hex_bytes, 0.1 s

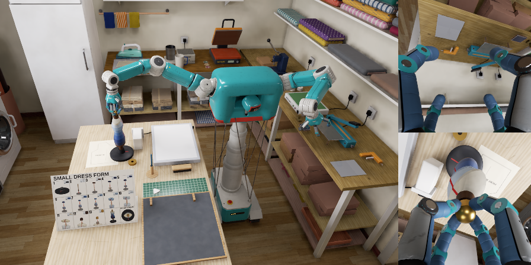R -446 936 1430, 0 100 0, -99 0 13, 17, tips 0 -15 122, 17 0 122, 0 16 122, -14 0 122. L 668 882 1274, 55 77 32, -83 44 34, 84, tips 0 48 123, 49 0 123, 0 -49 123, -49 0 123. Base. Camera 1257, 2 60 80, 100 -4 0

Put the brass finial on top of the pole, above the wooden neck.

80780A8017F17FFA30FC2800800800800800800800800800800800800800800800800800800546800800800800800800800800800800800800800800800
